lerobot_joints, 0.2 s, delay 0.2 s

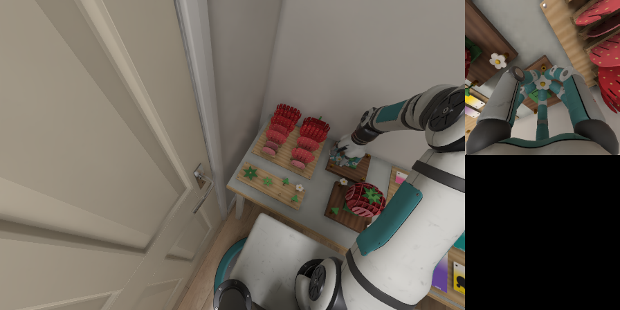R joints -1 35 106 0 39 2, 577 12 91, 0 0 -100, 100 -1 0, 24, tips 0 -19 147, 19 -6 147, 12 17 147, -12 17 147, -19 -6 146. Torso joints 710. Base. Camera 1 219 831, 44 24 -87, 48 -88 0
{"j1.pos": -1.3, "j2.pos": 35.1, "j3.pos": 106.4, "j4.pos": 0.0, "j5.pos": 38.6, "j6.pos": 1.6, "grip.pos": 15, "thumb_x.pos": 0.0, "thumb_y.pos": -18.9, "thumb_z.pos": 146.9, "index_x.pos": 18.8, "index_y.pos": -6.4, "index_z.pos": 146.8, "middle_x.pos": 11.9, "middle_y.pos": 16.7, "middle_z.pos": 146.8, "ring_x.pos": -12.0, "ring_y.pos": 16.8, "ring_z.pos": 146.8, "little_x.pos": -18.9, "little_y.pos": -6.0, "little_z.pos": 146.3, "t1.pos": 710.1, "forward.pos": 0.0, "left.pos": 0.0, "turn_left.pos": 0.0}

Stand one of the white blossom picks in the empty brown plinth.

{"j1.pos": -1.3, "j2.pos": 36.0, "j3.pos": 105.5, "j4.pos": 0.2, "j5.pos": 39.6, "j6.pos": 2.0, "grip.pos": 6, "thumb_x.pos": 0.0, "thumb_y.pos": -14.1, "thumb_z.pos": 144.5, "index_x.pos": 12.1, "index_y.pos": -4.4, "index_z.pos": 143.5, "middle_x.pos": 8.0, "middle_y.pos": 10.9, "middle_z.pos": 143.5, "ring_x.pos": -8.1, "ring_y.pos": 10.9, "ring_z.pos": 143.5, "little_x.pos": -13.0, "little_y.pos": -4.1, "little_z.pos": 143.3, "t1.pos": 710.1, "forward.pos": 0.0, "left.pos": 0.0, "turn_left.pos": 0.0}
